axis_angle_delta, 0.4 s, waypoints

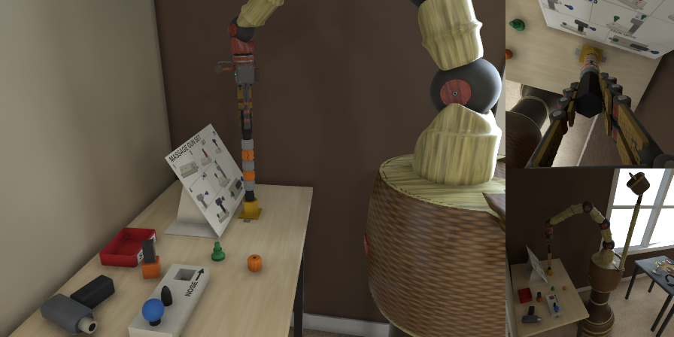R 550 -330 1095, -1 1 -100, 26 -97 -1, 28. Base. Camera 340 821 1370, 16 -92 -35, -99 -15 -4

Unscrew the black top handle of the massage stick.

position: 0.0 0.0 0.0; rotation: 0.00 -0.02 1.00 28.0; gripper: 0.0
base: 0.0 0.0 0.0
